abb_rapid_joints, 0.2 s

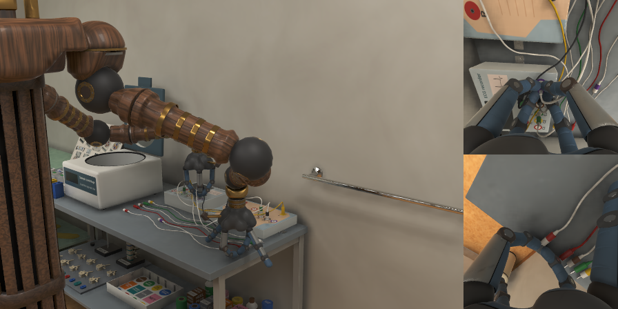R joints 70 72 -121 113 60 -71 54, 516 -337 5, -1 0 -100, 100 -2 -1, 7, tips 0 -13 163, 145 0 159, 0 13 163, -143 0 161. L joints 26 55 -76 81 53 -96 96, 732 74 90, 0 0 -100, -68 -74 0, 6, tips 0 13 177, 13 0 177, 0 -12 177, -13 0 178. Torso joints 431. Base. Camera -650 -1413 755, 71 66 -24, 68 -73 -1
T_ROB_R: MoveAbsJ [69.8,71.6,-121.3,112.5,59.5,-70.6,54.4], vmax, fine, tool0;
T_ROB_R: g_MoveTo 6.6;
T_ROB_R: Set_thumb [0.0,-12.9,163.2];
T_ROB_R: Set_index [144.5,0.2,158.9];
T_ROB_R: Set_middle [0.1,13.3,163.3];
T_ROB_R: Set_ring [-142.7,-0.1,160.6];
T_ROB_L: MoveAbsJ [25.7,54.5,-76.1,80.9,52.6,-95.6,96.3], vmax, fine, tool0;
T_ROB_L: g_MoveTo 5.5;
T_ROB_L: Set_thumb [0.0,12.9,177.2];
T_ROB_L: Set_index [12.5,0.5,177.3];
T_ROB_L: Set_middle [0.2,-12.3,177.4];
T_ROB_L: Set_ring [-12.6,0.3,177.6];
Set_torso [430.9];
Set_base [0.0,0.0,0.0];

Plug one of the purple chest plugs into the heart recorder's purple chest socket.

T_ROB_R: MoveAbsJ [70.0,71.7,-121.3,112.8,59.4,-70.6,54.5], vmax, fine, tool0;
T_ROB_R: g_MoveTo 0.0;
T_ROB_R: Set_thumb [0.0,-8.0,163.2];
T_ROB_R: Set_index [146.2,0.2,157.3];
T_ROB_R: Set_middle [0.1,7.9,163.2];
T_ROB_R: Set_ring [-146.4,-0.1,157.1];
T_ROB_L: MoveAbsJ [26.0,54.7,-76.7,81.3,53.0,-95.4,96.6], vmax, fine, tool0;
T_ROB_L: g_MoveTo 31.3;
T_ROB_L: Set_thumb [0.0,29.5,178.0];
T_ROB_L: Set_index [29.1,0.0,177.6];
T_ROB_L: Set_middle [0.3,-28.8,177.7];
T_ROB_L: Set_ring [-28.6,-0.2,177.9];
